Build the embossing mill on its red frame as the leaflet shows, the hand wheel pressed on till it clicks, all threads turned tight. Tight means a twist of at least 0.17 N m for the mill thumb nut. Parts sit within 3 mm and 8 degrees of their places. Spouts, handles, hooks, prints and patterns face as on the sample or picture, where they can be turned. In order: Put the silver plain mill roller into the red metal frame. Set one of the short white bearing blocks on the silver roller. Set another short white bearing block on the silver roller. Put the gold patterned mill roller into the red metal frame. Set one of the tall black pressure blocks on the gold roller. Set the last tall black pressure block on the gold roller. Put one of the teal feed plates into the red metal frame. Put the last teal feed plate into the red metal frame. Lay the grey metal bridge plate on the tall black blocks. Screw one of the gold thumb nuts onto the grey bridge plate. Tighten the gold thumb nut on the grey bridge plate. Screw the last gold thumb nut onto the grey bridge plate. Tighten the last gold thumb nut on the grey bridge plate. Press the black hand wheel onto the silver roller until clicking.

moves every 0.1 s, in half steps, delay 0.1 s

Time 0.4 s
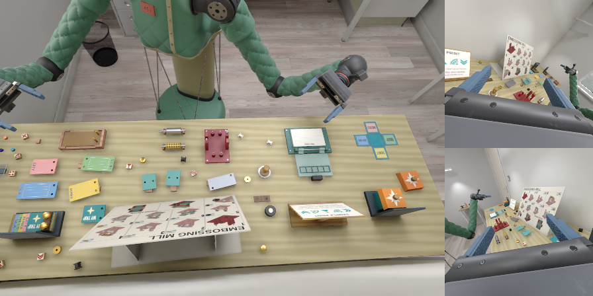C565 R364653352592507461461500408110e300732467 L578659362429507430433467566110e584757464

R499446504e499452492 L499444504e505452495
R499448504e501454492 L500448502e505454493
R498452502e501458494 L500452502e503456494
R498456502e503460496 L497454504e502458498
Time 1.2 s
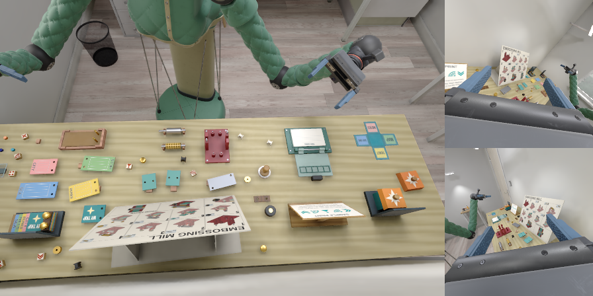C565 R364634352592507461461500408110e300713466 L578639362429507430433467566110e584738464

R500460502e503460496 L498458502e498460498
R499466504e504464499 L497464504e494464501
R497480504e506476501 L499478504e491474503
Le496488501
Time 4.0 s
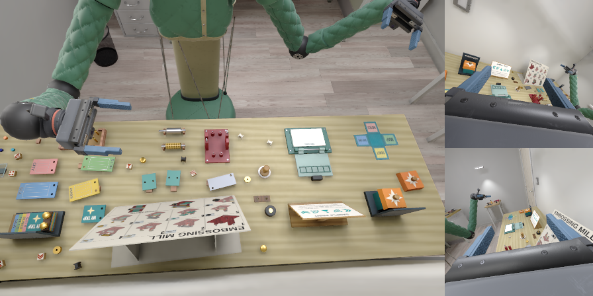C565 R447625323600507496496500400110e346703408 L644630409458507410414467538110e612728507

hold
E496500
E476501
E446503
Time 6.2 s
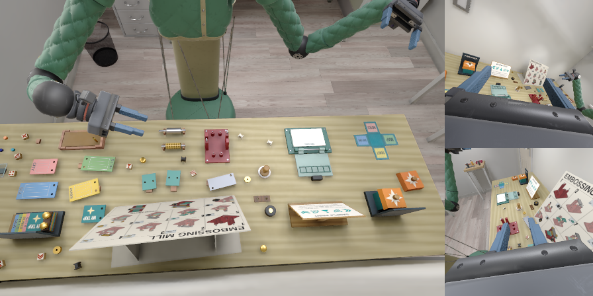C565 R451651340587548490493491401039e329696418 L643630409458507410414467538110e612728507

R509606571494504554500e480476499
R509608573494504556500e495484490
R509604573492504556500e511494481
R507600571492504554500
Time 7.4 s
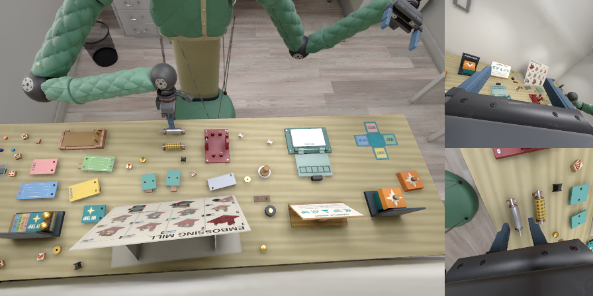C565 R457714378501596474503474404039e334688405 L644630409458507410414467538110e612728507

hold
hold
hold
R498498502
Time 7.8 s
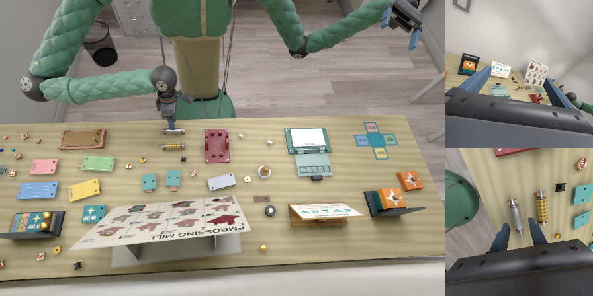C565 R457715378501597474504474403039e334687404 L643630409458507410414467538110e611728507

hold
R496496504
hold
hold
hold
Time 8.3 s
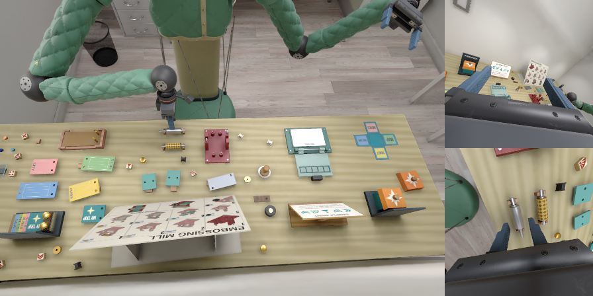C565 R457715378501597474504474403039e334687405 L643630409458507410414467538110e611728507

R500504500
R498512498
R498522496
R498528496
R498532496
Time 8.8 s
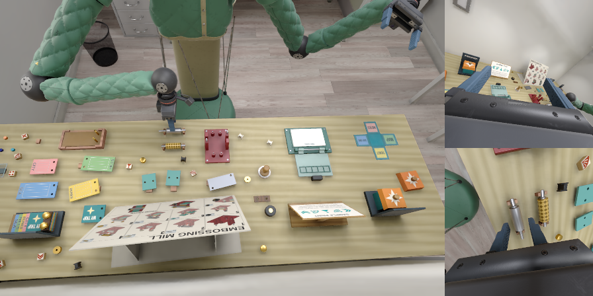C565 R457718378501597474504474403039e334688405 L644630409458507410414467538110e611728507

R498530496498500500500
R498526498
R498518500
hold
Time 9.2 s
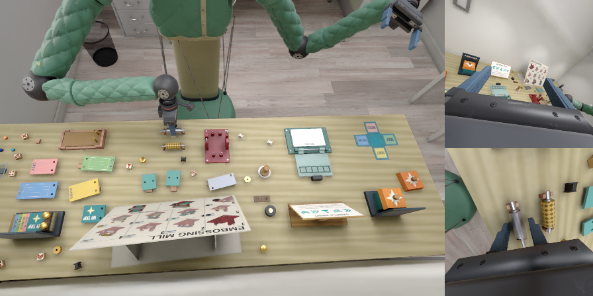C565 R457725377501596474504474404039e333690407 L643630409458507410414467538110e612728507

hold
hold
R498498502500500500473
hold
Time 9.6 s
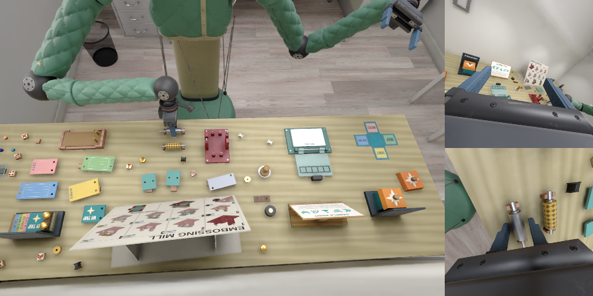C565 R457726376501596474504474404039e333690408 L644630409458507410414467538110e611728507

hold
hold
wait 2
R500478500
R504456498
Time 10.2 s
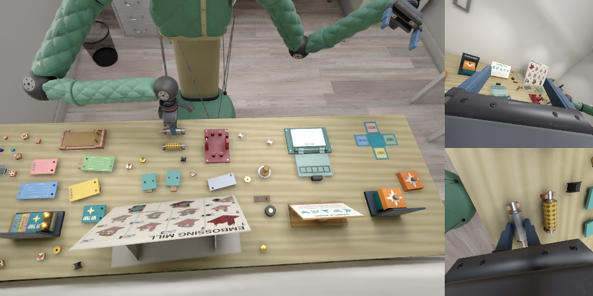C565 R457726377501597474504474404024e333690408 L644630409458507410414467538110e611728507

R527434492
R553420486
R578414478
R588420470
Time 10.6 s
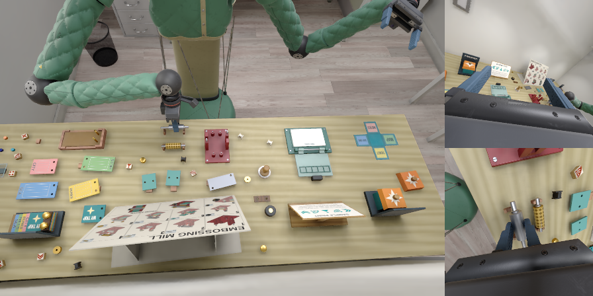C565 R463714374501597474504474404024e341689399 L643630409458507410413467538110e612728507

R597434467
R603446467
R607466468e604456421
R599486467e580420420
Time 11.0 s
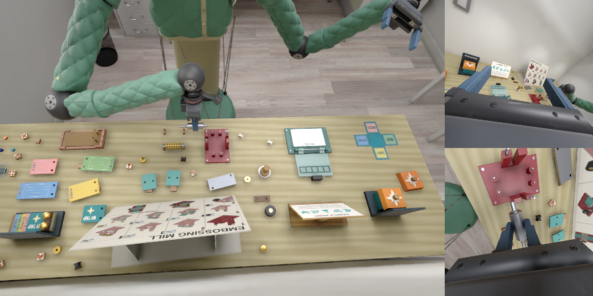C565 R484700367501597474504474403024e365687383 L644630409458507410414467538110e612728507

R576504475e555420436
R547522485e531446462
R519532493e510460479
R502532500e495466486
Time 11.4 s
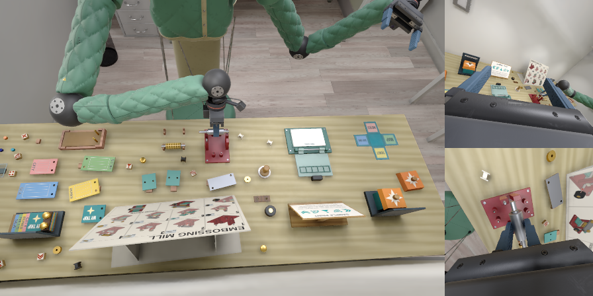C565 R502702361500597474504474404024e378672369 L644630409458507410414467538110e612728507

R496520502e495478492
Re500492496
hold
hold
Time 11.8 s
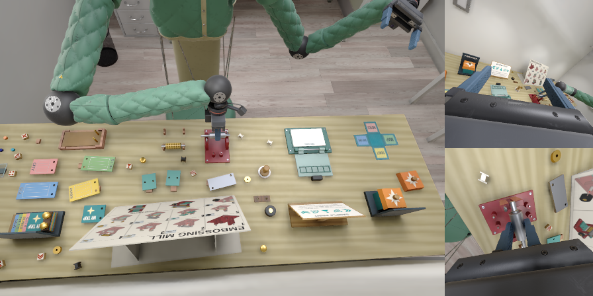C565 R502707361501596474504474404024e377667367 L643630409458507410414467538110e611728507

hold
R496500502
R494504502
R496506502
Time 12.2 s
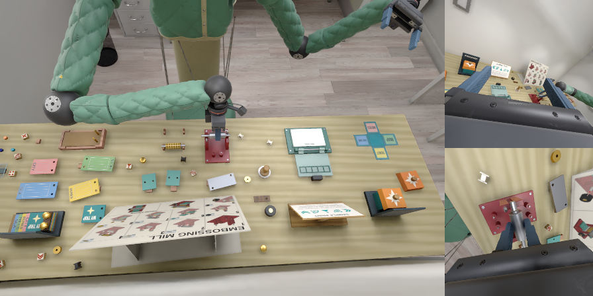C565 R502707361501597474504474404024e377667368 L644630409458507410414467538110e611728507

R498506502
R498506502
R498506502
R498506502
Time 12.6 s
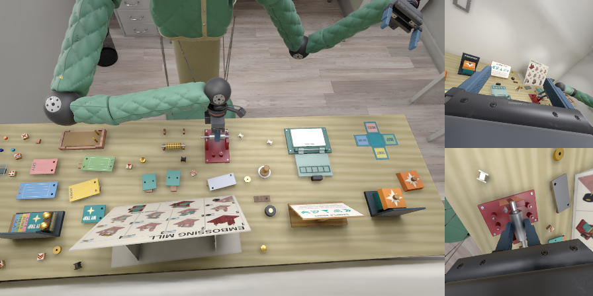C565 R502710361501597474504474404024e376668368 L644630409458507410414467538110e611728507

R498506502
R498504502
R498504502
R498506502
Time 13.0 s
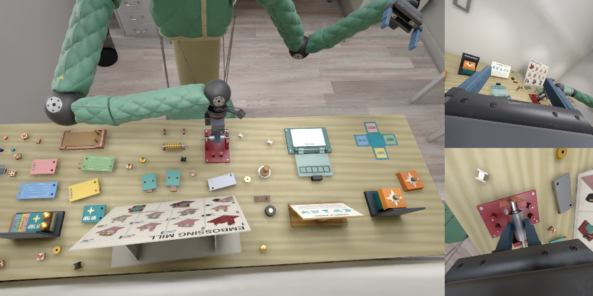C565 R502712361501597474504474404024e376669369 L644630409458507410414467538110e611728507

R498506502
R498506502
R498506502
R498506502
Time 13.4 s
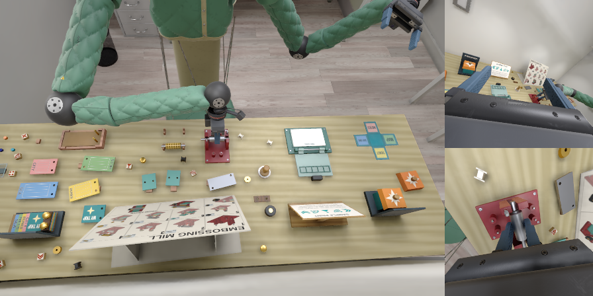C565 R502714361501597474504474404024e376670369 L644630409458507410414467538110e611728507

R498504502
R498504502
R498506504
R498506504
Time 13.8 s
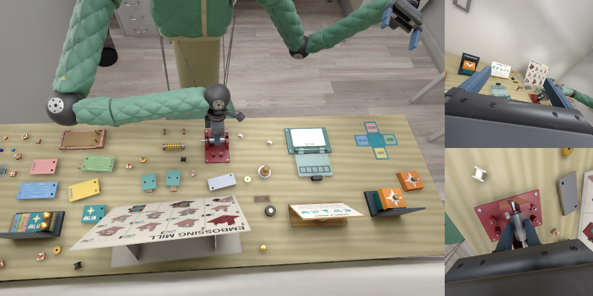C565 R502716361501597474504474404024e376671370 L644630409458507410414467538110e611728507

R498506502
R498504502
R498504502
R498506502
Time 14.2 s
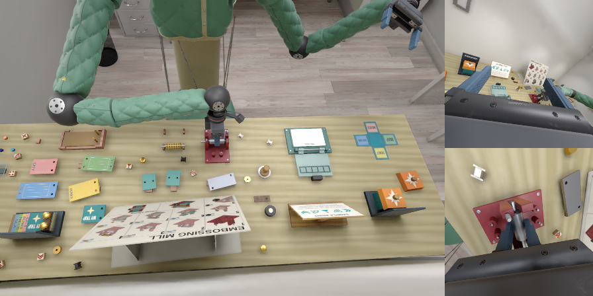C565 R502719361501597474504474404024e376672370 L644630409458507410414467538110e611728507

R498506502
R498506502
R498506502
R498506502
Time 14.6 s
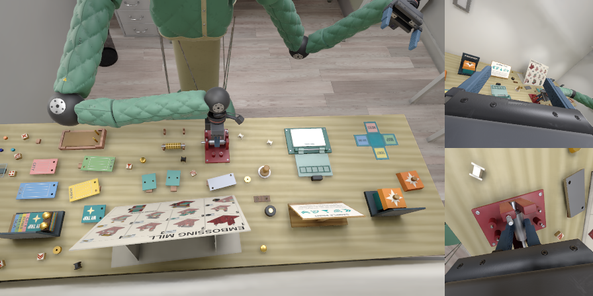C565 R502721361501597474504474404024e376673371 L644630409458507410414467538110e611728507

R498504502
R498504502
R498506502
R498504502
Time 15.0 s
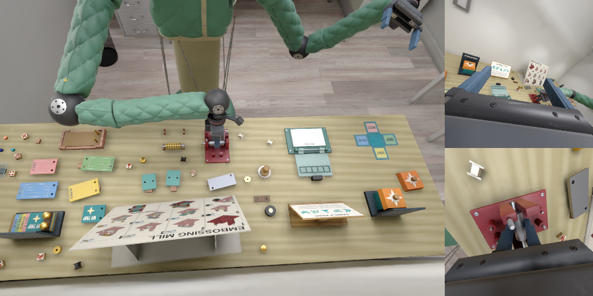C565 R502723361501596474504474404024e376674371 L644630409458507410414467538110e611728507

hold
hold
R498496502500500500500
hold
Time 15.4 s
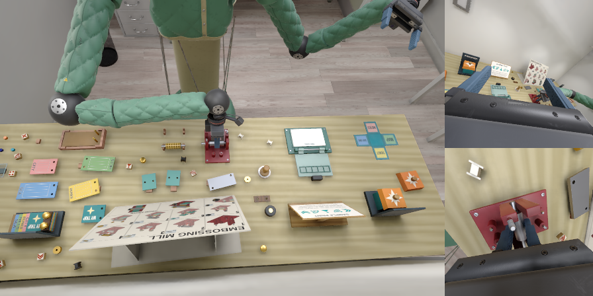C565 R502724361501596473504473404024e376674371 L643630409458507410414467538110e611728507

hold
hold
R498494502
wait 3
R498496502500500500510
R498498502500500500507
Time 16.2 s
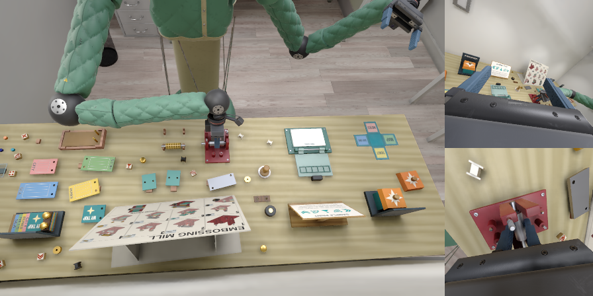C565 R502723361501596474504474404024e376674371 L644630409458507410414467538110e611728507

hold
hold
hold
hold
R500482502 L482508497502500496460
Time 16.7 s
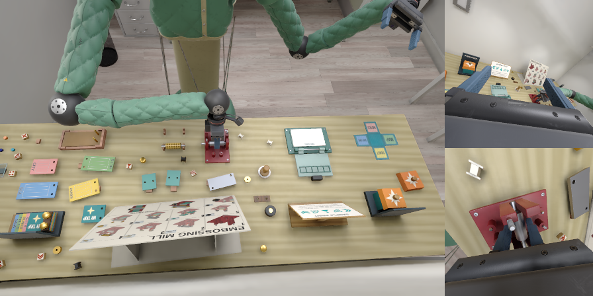C565 R502724361501596474504474404031e376674371 L643630409458507410414467538110e611728507

R498460502 L463522491507500490460
R494430502 L437538483513502485460
R482408501500502498500 L418550476517504481460
R450412500500508498500 L408558473520504479462
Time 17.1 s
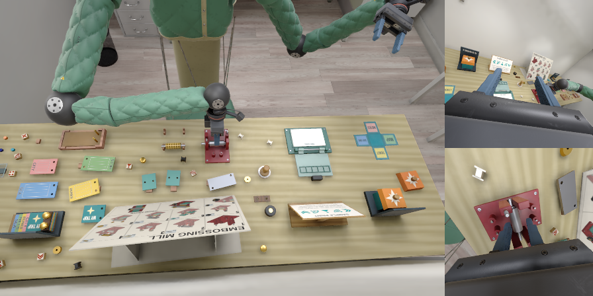C565 R501713361501596474504474404031e375671370 L634637406458517411411471536069e609729510

R418428498500516498500 L402566471522504478500
R394456498500520496500 L402566469522504477500
R382480497498522496500 L406568463524506476500e513490517
R378490497498522496500 L417570452524508476500
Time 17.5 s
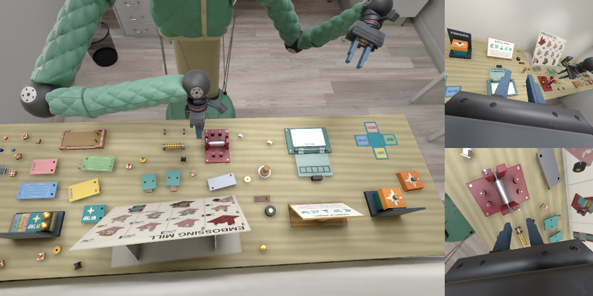C565 R483700360501596473491474404031e361664372 L613652399460538416408481535032e607729518

R378490497498524496500 L428574441524508476500
R382490497498524496500 L432570437524508478500
R380492497498524496500 L431568435524510478500
R380492497500522496500 L424562440522510480500
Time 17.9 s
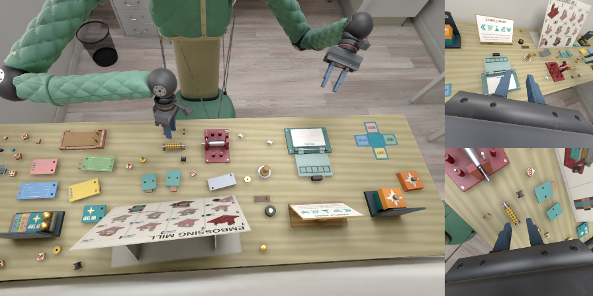C565 R459699359499596472475473407031e336661386 L599666387463556426408489538032e615724517

R380490497498522496500 L416558448521508482500e553468432
R380488497498522496500 L409554457521508484500e544472421
R380490497498522496500 L402552463519510483500e536476414
R380490497498522496500 L400552475519510483500e525482410
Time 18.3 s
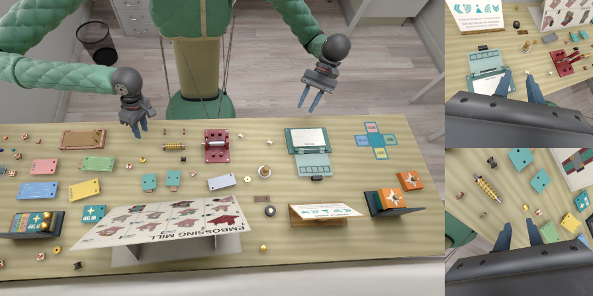C565 R430697358498596472457473414031e313654406 L578682374468574441410497544032e626717504

R380490499498522496500 L397552484519510485500e511492405
R386490500496522496500 L396550496519510485500e495502407
R396492498496520496500 L395550506519510485500e478512410
R418492498498516496500 L395552516521512487500
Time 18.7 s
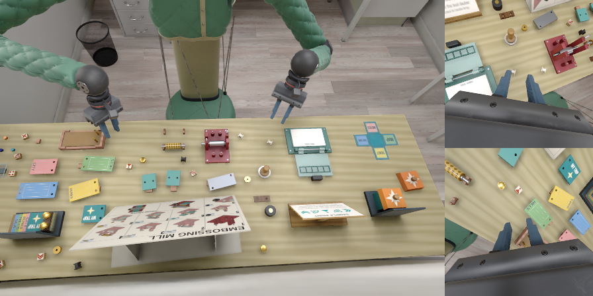C565 R404695357496595470442473423031e296645428 L555694371475585455413501550032e629715486

R448494500500510498500 L398554521521512487500e494490411
R474494500500506500500 L403558515521512488500e515464401
L419556508521512489500e507468404
L450552502515508493500e505476436
